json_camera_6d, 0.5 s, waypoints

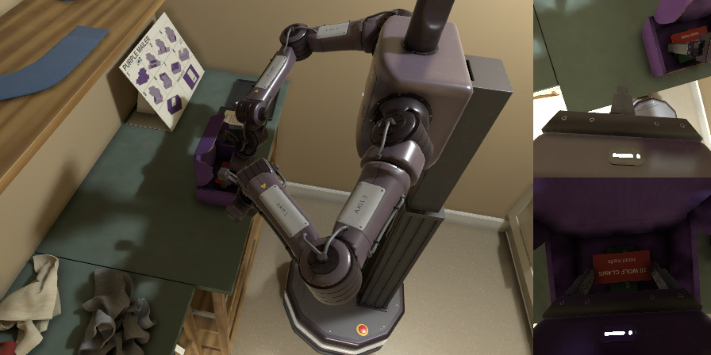R -129 -15 1314, -44 53 72, 19 -73 65, 99. L -96 103 1103, -39 43 82, 52 -63 58, 0. Base. Camera 1823, 4 -66 -75
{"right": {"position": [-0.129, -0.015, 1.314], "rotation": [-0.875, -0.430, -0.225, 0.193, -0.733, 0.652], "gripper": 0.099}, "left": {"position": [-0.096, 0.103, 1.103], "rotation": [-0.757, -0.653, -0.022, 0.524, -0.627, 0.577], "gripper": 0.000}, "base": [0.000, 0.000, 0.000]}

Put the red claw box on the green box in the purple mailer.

{"right": {"position": [-0.128, -0.011, 1.318], "rotation": [-0.874, -0.432, -0.224, 0.194, -0.731, 0.654], "gripper": 0.110}, "left": {"position": [-0.095, 0.103, 1.103], "rotation": [-0.757, -0.652, -0.022, 0.524, -0.627, 0.576], "gripper": 0.000}, "base": [0.000, 0.000, 0.000]}
